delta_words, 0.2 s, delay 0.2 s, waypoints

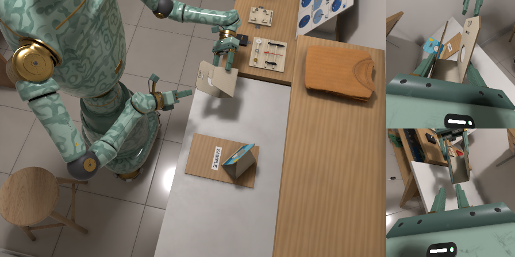R -5 1079 617, 81 37 46, 55 -76 -34, 24. L 134 1084 732, -19 30 -94, -57 74 35, 72. Base. Camera 2029, 2 92 40, 100 -2 0

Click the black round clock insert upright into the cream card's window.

R left 11 down 16 away 1 tipaway 0 L left 32 down 13 away 24 tipaway 4 ccw 5 tipleft 7 close 1
